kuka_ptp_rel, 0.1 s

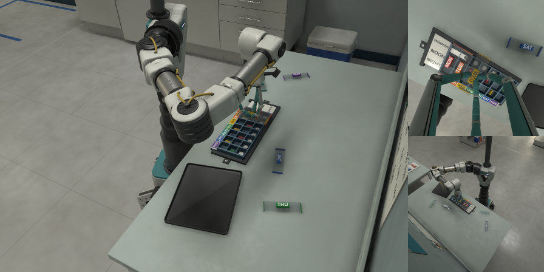R joints 95 59 -80 125 -85 98 -9, 387 -187 937, 1 0 -100, -26 -96 -1, 10, tips 0 -19 199, 6 4 199, -6 4 200. Torso joints 284. Base. Camera 502 -1172 1744, -22 70 -68, 97 24 -7

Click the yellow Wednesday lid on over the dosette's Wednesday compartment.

PTP_REL {A1 -0.35, A2 -0.07, A3 -0.16, A4 0.21, A5 -0.40, A6 -0.27, A7 0.23}
GRIP(0.0)
